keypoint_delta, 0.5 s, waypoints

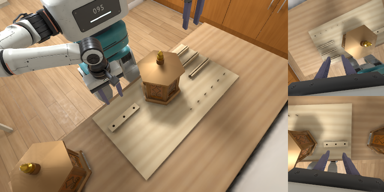R -177 569 344, 0 100 0, -83 0 -56, 54. L 165 442 622, 0 100 0, -88 0 -48, 46. Base. Camera 781, -7 85 52, 100 8 0

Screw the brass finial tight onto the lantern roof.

done
